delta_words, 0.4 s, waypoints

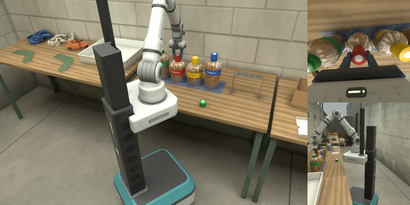R 115 773 1567, 1 100 2, 90 0 -44, 44. Base. Camera 966, -5 60 80, 100 8 0

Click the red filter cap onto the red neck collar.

R right 0 tipaway 0 open 15 B500500500
